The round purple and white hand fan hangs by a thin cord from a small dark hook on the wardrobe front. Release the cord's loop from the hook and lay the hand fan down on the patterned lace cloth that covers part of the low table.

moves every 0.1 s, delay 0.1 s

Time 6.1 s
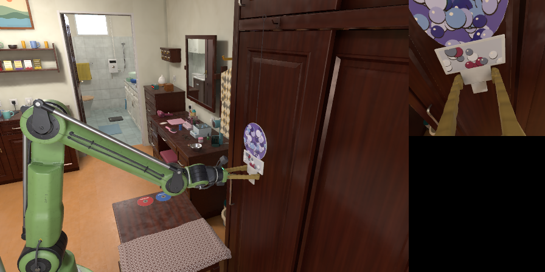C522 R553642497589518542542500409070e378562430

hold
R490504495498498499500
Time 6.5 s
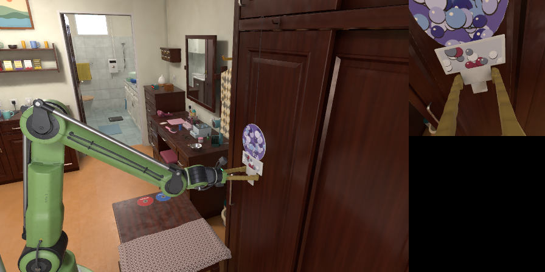C522 R551644497588518543544498410070e377562430

R477514497490489498500
R478514499487487497500
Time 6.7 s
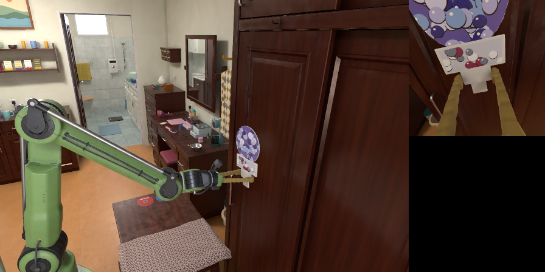C522 R545647497586519548550492414070e375562429

R478515500486486497500
R480516502486486497500
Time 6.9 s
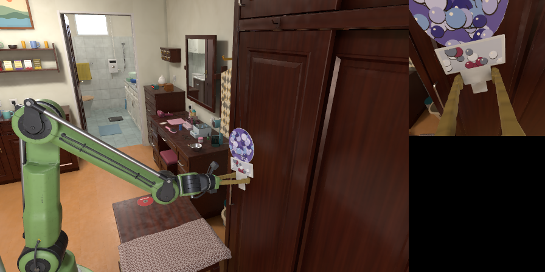C522 R541650497582521554557482420070e373561428

R480517503487486497500
R480517504487486497500
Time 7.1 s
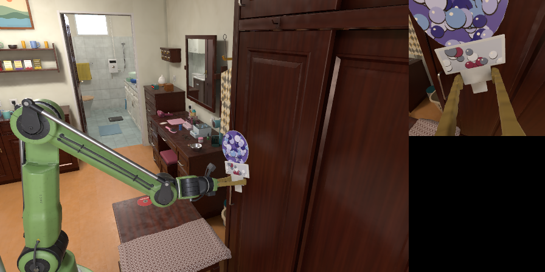C522 R536654498576525560565472429070e373561428

R479518505487486497500
R480520506486486497500
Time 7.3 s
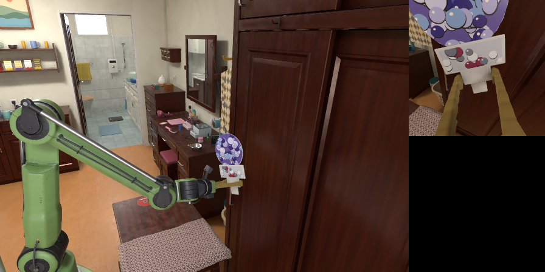C522 R532657499571529564570464439070e373561427

R480521506486486497500
R481521507486486498500
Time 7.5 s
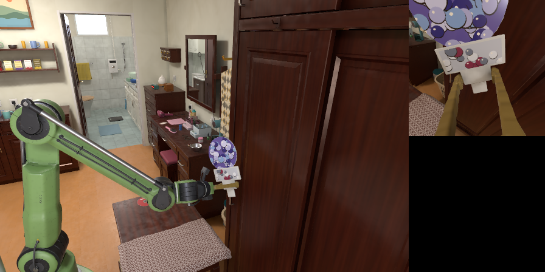C522 R528662501565534568575456450070e373561427

R481521508486486498500
R482522509487486497500
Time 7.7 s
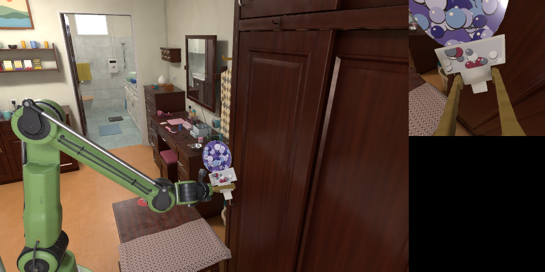C522 R523667502559540571578450463070e374561427

R482523509487486497500
R482524510486486497500
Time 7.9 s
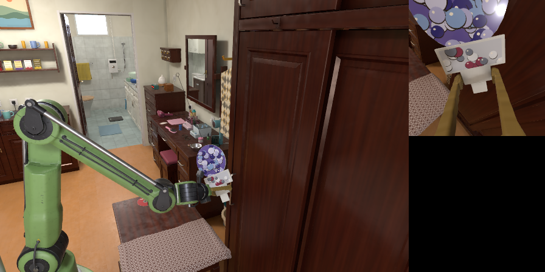C522 R520672505553545572580445476070e375562428

R482525510486486497500
R483526511487486497500
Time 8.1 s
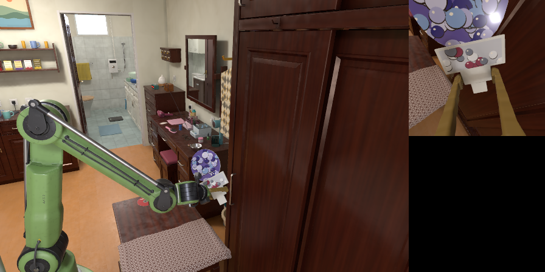C522 R516677507547551572580441490070e377562428

R484526511487486497500
R484526511486486497500
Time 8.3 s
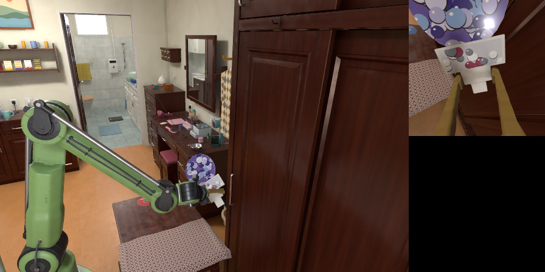C522 R512683510541557572579438504070e379562430

R484527511486486497500
R485528511486486498500
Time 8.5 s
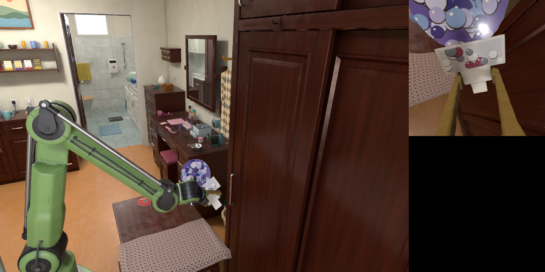C522 R509689512535563569576437519070e381563431

R485528511486486498500
R485528511486486497500
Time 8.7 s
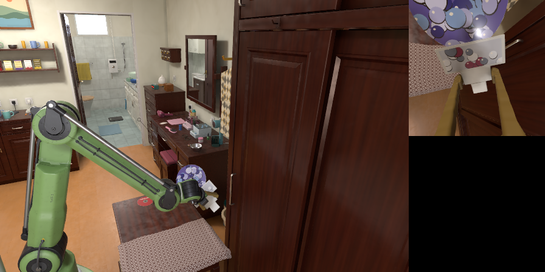C522 R506695515530569566572438533070e384564433

R486529512487486497500
R487530512487486497500
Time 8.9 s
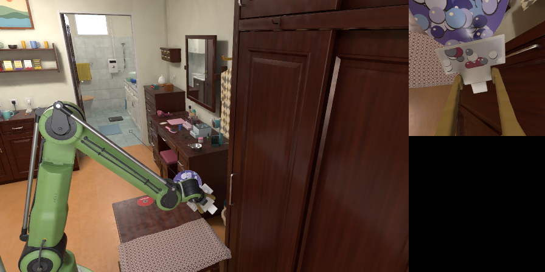C522 R502702518525575561566440546070e386565435

R488531511486486497500
R488531511486487497500
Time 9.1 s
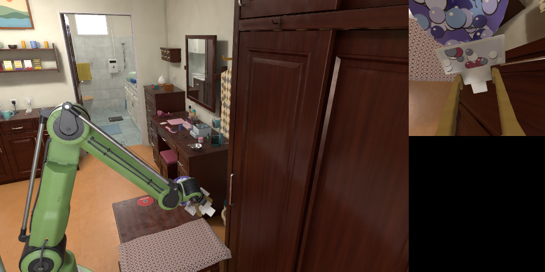C522 R500709520521580556559444558070e390566438

R488531511487487497500
R489531511487486497500
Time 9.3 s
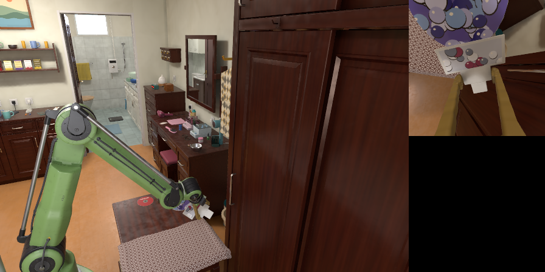C522 R497716523519585550551449569070e393568442

R490532511486486497500
R490533510486486497500
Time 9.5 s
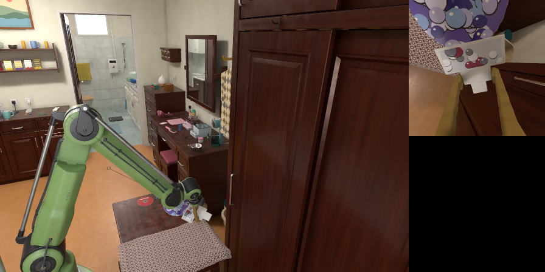C522 R495723526516589543542455579070e397570446

R491533510486487497500
R492533509487487497500
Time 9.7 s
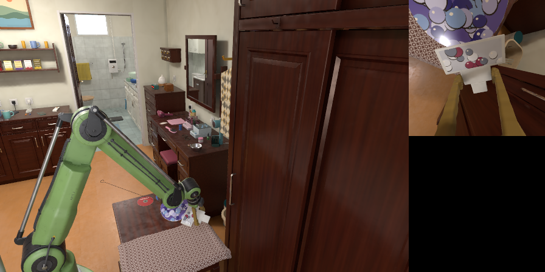C522 R493730528515593535532462587070e400572451

R492533509486486497500
R493534508486486497500
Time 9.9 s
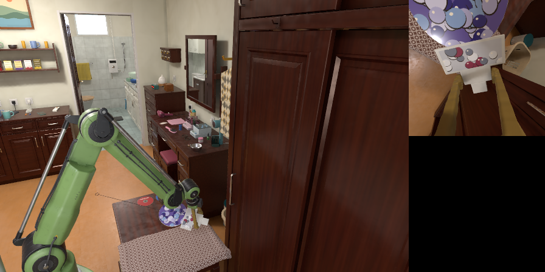C522 R491738530514595527523470593070e404575456

R493536508486486497500
R493542509487487497500
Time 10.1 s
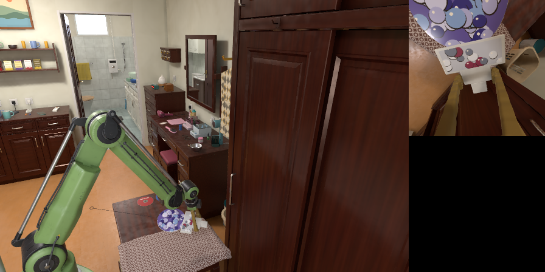C522 R490745532514597519512480597070e408579462

R493547509488488497500
R494551508489489498500
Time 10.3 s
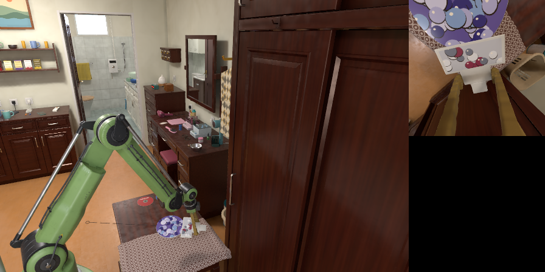C522 R488755534516598511502489599070e412585469

R496552507491491499500
R497549505495495500500
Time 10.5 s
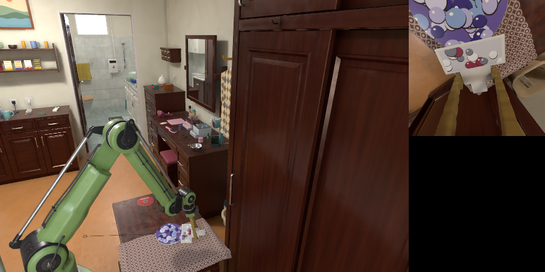C522 R487767536517598505494496600070e416592477

R498542503498498500500
R499531501
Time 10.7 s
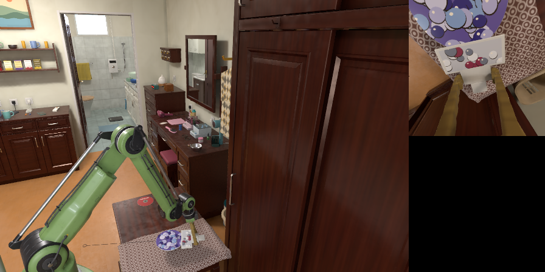C522 R486777537518598502491499600070e421600484

R499521500
R499510499
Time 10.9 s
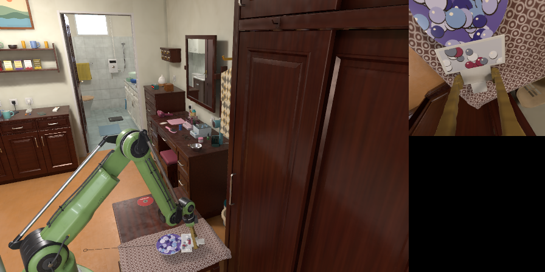C522 R486783537518598502491500600070e425606488

hold
R500499499
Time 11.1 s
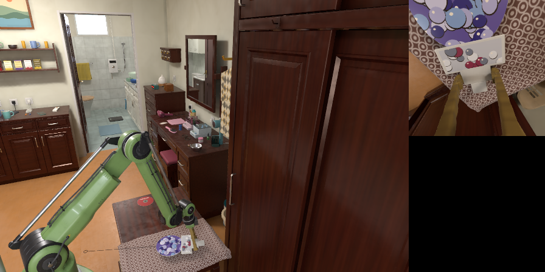C522 R486785537517598502491500600070e426608489

hold
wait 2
R500498500
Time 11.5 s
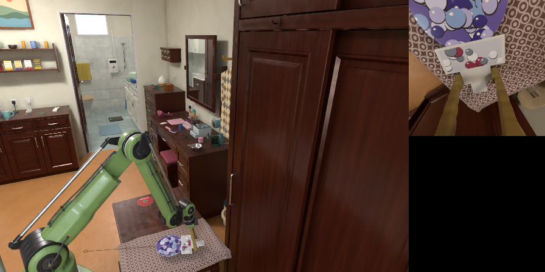C522 R486785537517598502491500600070e426608489

hold
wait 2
R500500499
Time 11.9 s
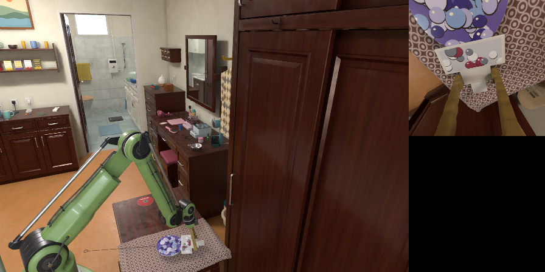C522 R486785537517598502491500600070e426608489

R500502499
R500504500
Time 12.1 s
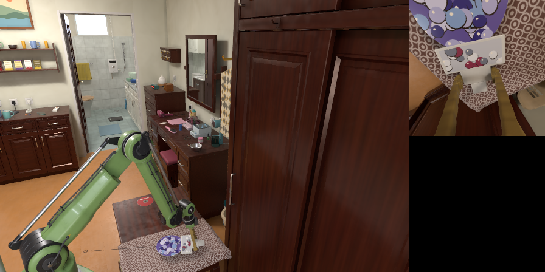C522 R486785537517598502491500600070e426608489

R500504500
R500504499
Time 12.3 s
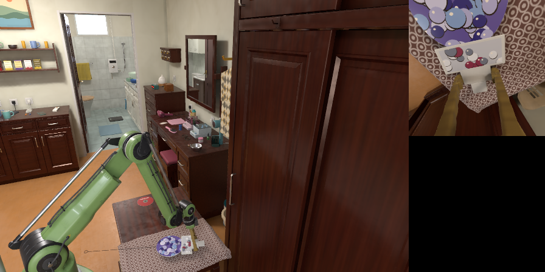C522 R486787537517598502491500600070e426609490

R500504499
R500505499
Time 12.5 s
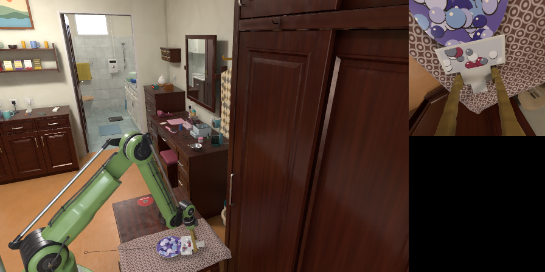C522 R486788537517598502491500600070e427610490

R500504500
R500504500
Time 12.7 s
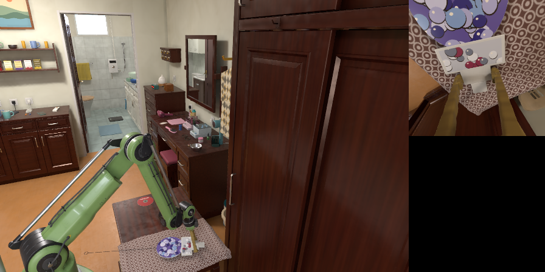C522 R486789537517598502491500600070e427611491

R499504499
R500504499
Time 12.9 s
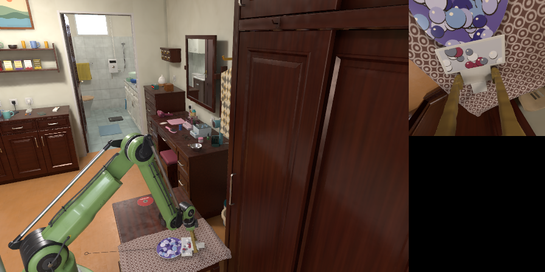C522 R486790537517598502491500600070e428612491

R500504499
R500504500
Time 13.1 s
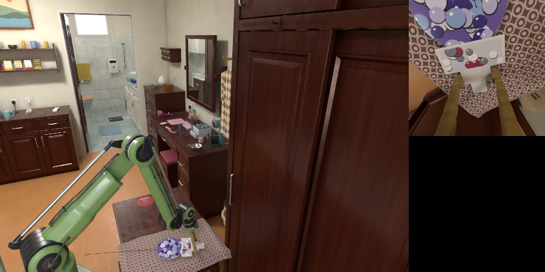C522 R486791537517598502491500600070e428612491

R500499500
hold
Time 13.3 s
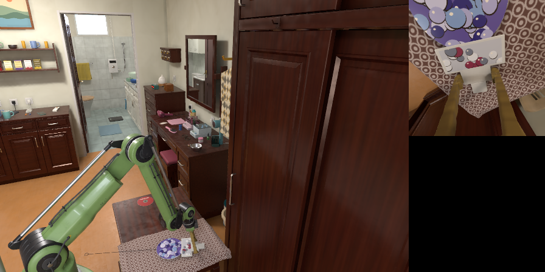C522 R486791537517598502491500600070e428613492

hold
R500499499
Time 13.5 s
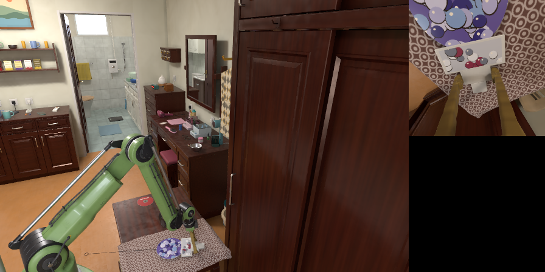C522 R486791537517598502491500600070e428612492

hold
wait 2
R500499499500500500511
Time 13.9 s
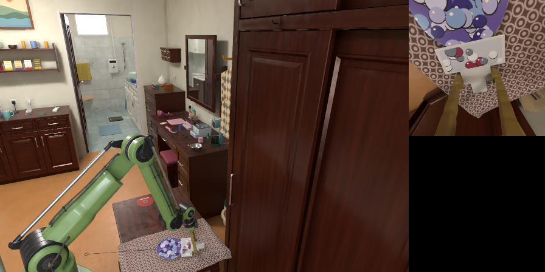C522 R486791537517598502491500600070e428612491

hold
hold
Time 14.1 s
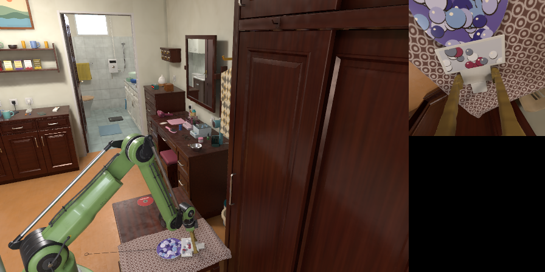C522 R486791537517598502491500600072e428612491

hold
hold
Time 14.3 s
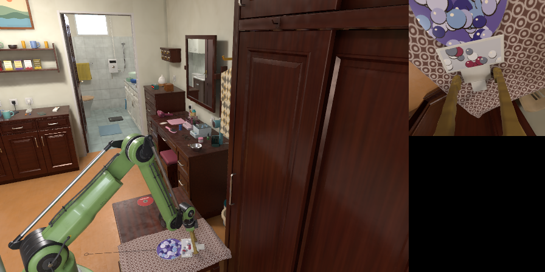C522 R486791537517598502491500600082e428612491

hold
R500497500500500500514
R498490499
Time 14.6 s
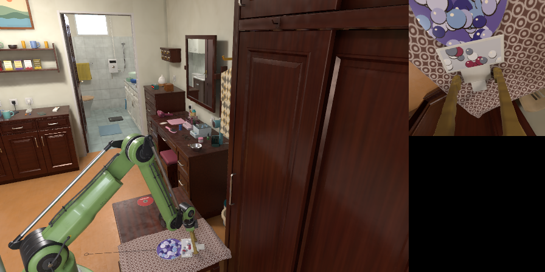C522 R486791537517598502491500600082e428612491

R496480499
R494465498
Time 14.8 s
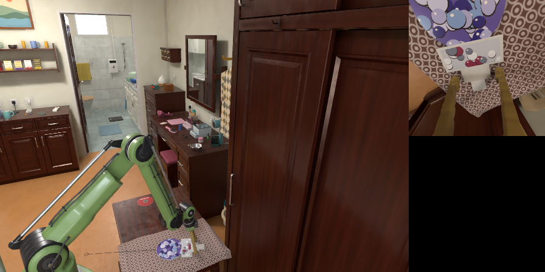C522 R486789537517598502491500600094e428611491

R492453498
R490446498
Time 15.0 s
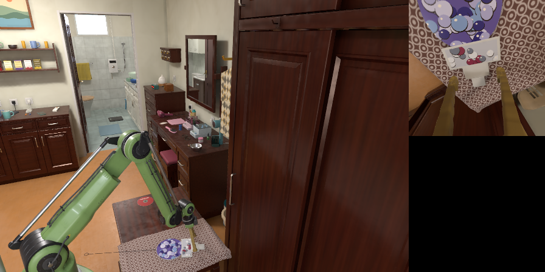C522 R485783537517599501491500600096e424606488

R490447499
R492456499
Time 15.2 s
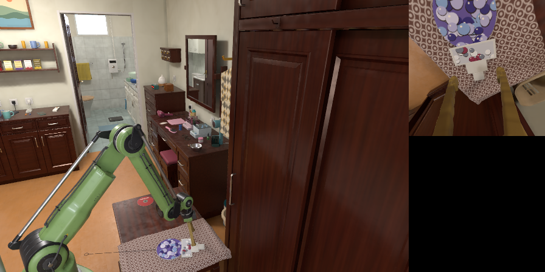C522 R483771537517599501491500600096e418597484

R494468499
R497484499
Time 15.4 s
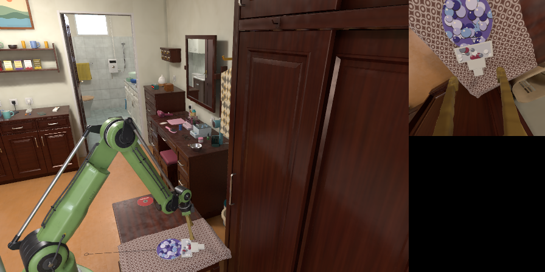C522 R481762537517599501491500600096e412590479

hold
hold
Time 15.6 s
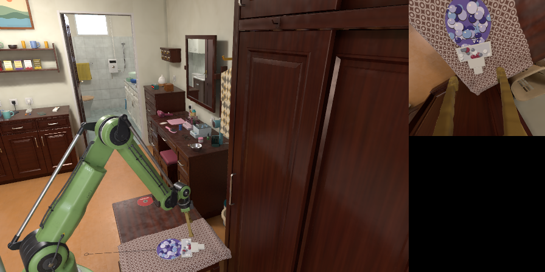C522 R480758537517599501491500600096e410587477

hold
hold
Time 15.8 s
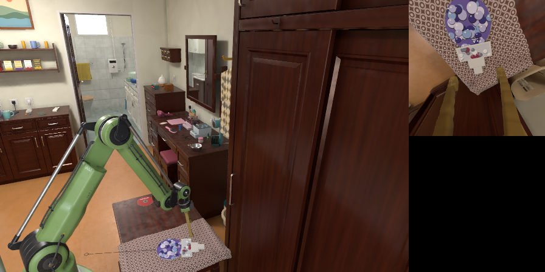C522 R480758537517598502491500600096e410587477

hold
hold
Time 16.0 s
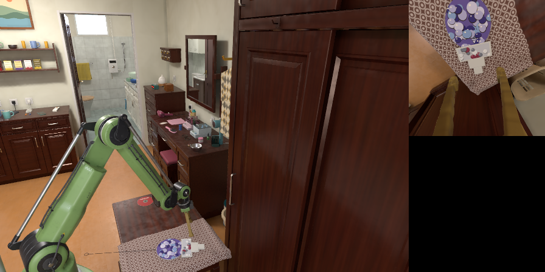C522 R480758537517598502491500600096e410587477

hold
hold
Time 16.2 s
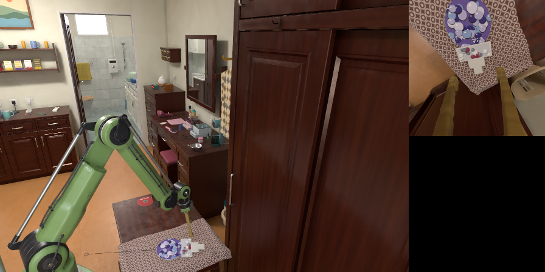C522 R480758537517598502491500600096e410587477

hold
hold
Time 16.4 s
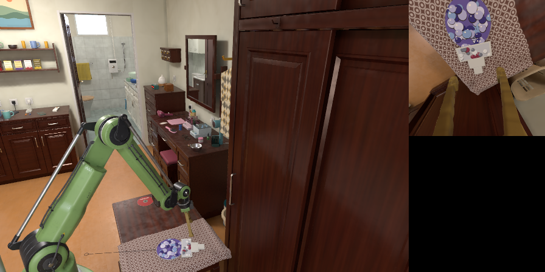C522 R480758537517598502491500600096e410587477

done
